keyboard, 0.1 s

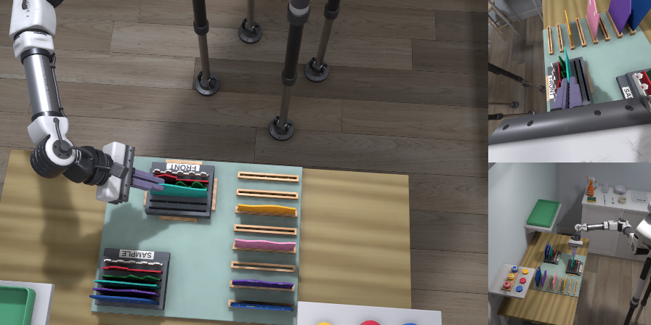R -182 1116 314, 74 67 -5, -7 0 -100, 3. Base. Camera 1234, 0 95 31, 100 0 0

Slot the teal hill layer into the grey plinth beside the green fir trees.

> a1 f2 w1 l1 x3
